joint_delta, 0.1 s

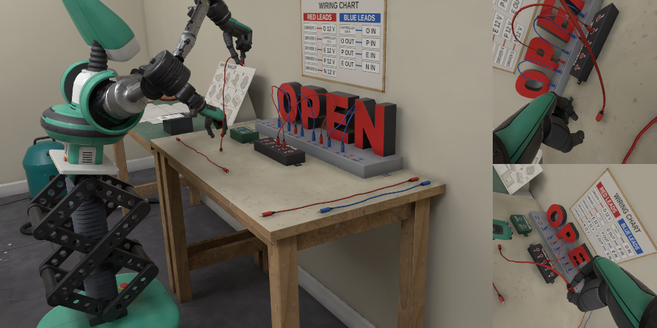R joints 152 67 -96 105 99 -91 15, 473 -283 382, 5 -18 -98, 94 35 -2, 0, tips 14 36 124, 16 58 125, 7 44 64, -10 43 57, -22 41 52. L joints 100 25 -95 115 43 -92 66, 499 11 66, 14 34 -93, -95 32 -3, 11, tips 15 -29 124, 15 -66 126, 6 -44 74, -10 -40 66, -22 -39 60. Torso joints 177. Base. Camera -259 -1800 578, 41 86 -31, 89 -45 -6

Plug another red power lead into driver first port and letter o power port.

R500496502497501498501499t501506499i501494498m500501500r500500500l500500500 L489486497491490505510501t500500500i500500500m500500500r500500499l500500500 B500500500
